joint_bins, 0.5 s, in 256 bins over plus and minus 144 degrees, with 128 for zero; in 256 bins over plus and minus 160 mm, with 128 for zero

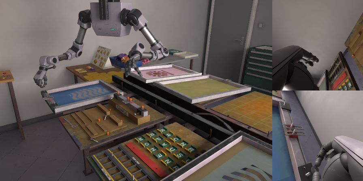R joints -8 28 101 33 -55 -8, 439 -397 72, -1 1 -100, 98 19 -1, 5, tips 16 31 109, 22 57 110, 5 45 64, -12 42 57, -28 39 52. L joints -24 35 132 -11 -51 4, 427 413 282, 42 53 -74, -90 36 -26, 96, tips 15 12 123, 26 -105 124, 5 -106 125, -16 -106 122, -40 -102 103. Torso joints 707. Base. Camera 1549 969 668, -84 -41 -36, -44 90 0

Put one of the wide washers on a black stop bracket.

129 127 125 129 129 126 0 128 128 128 128 128 128 128 128 128 128 128 128 128 128 128 128 128 128 128 128 128 255 128 128 128 128 128 128 128 128 128 128 128 128 128 128 128 128 128 128 128
